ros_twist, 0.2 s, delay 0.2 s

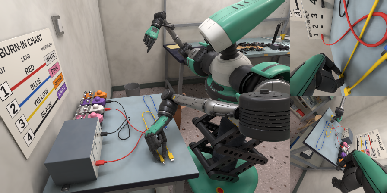R 376 -401 242, 40 -14 -90, 34 94 1, 11, tips 15 28 124, 15 66 126, 7 43 74, -10 40 66, -21 39 59. L 509 228 15, -7 71 -70, -99 -10 0, 0, tips 15 -37 124, 16 -58 127, 7 -44 65, -9 -41 57, -21 -41 52. Base. Camera 637 606 489, -19 -85 -49, -97 24 -4

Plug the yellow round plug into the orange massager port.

right_twist: {linear: {x: 0.000, y: 0.000, z: 0.000}, angular: {x: 0.00, y: 0.00, z: 0.00}}
right_gripper: {position: 0.011}
right_thumb: {thumb_x: 0.000, thumb_y: 0.000, thumb_z: 0.000}
right_index: {index_x: 0.000, index_y: 0.000, index_z: 0.000}
right_middle: {middle_x: 0.000, middle_y: 0.000, middle_z: 0.000}
right_ring: {ring_x: 0.000, ring_y: 0.000, ring_z: 0.000}
right_little: {little_x: 0.000, little_y: 0.000, little_z: 0.000}
left_twist: {linear: {x: 0.011, y: -0.053, z: 0.177}, angular: {x: -0.05, y: 0.00, z: -0.36}}
left_gripper: {position: 0.000}
left_thumb: {thumb_x: 0.000, thumb_y: 0.022, thumb_z: 0.010}
left_index: {index_x: 0.000, index_y: -0.028, index_z: 0.014}
left_middle: {middle_x: 0.000, middle_y: 0.003, middle_z: 0.009}
left_ring: {ring_x: 0.002, ring_y: -0.004, ring_z: 0.008}
left_little: {little_x: -0.002, little_y: -0.001, little_z: 0.005}
cmd_vel: {linear: {x: 0.000, y: 0.000}, angular: {z: 0.00}}
